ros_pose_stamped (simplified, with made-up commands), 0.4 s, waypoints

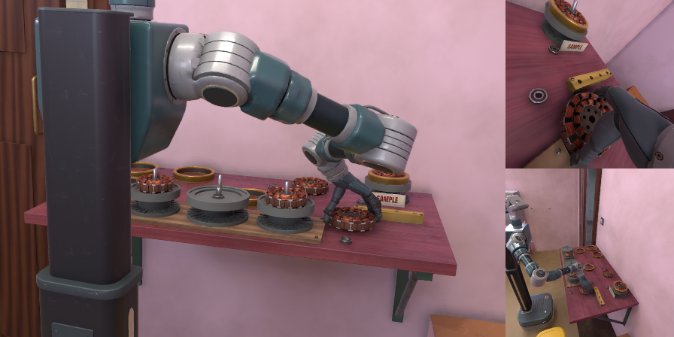R 580 -355 18, 1 -1 -100, 55 -84 1, 96, tips 15 -20 119, 21 114 119, 4 114 121, -12 111 118, -28 107 101. Base. Camera -814 -447 478, 94 24 -24, 26 -96 4
pose: {position: {x: 0.5796, y: -0.3550, z: 0.0181}, orientation: {x: 0.959, y: 0.285, z: 0.004, w: 0.004}}
gripper: {position: 0.0960}
thumb: {thumb_x: 0.0153, thumb_y: -0.0199, thumb_z: 0.1188}
index: {index_x: 0.0213, index_y: 0.1141, index_z: 0.1190}
middle: {middle_x: 0.0040, middle_y: 0.1140, middle_z: 0.1207}
ring: {ring_x: -0.0122, ring_y: 0.1112, ring_z: 0.1182}
little: {little_x: -0.0281, little_y: 0.1066, little_z: 0.1008}
base: {forward: 0.0000, left: 0.0000, turn_left: 0.000}

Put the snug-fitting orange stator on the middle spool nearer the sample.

pose: {position: {x: 0.5800, y: -0.3554, z: 0.0253}, orientation: {x: 0.958, y: 0.285, z: -0.003, w: -0.002}}
thumb: {thumb_x: 0.0126, thumb_y: 0.0012, thumb_z: 0.1238}
index: {index_x: 0.0201, index_y: 0.0982, index_z: 0.1243}
middle: {middle_x: 0.0039, middle_y: 0.1037, middle_z: 0.1228}
ring: {ring_x: -0.0123, ring_y: 0.1051, ring_z: 0.1208}
little: {little_x: -0.0284, little_y: 0.1081, little_z: 0.1000}
base: {forward: -0.0002, left: -0.0001, turn_left: -0.001}
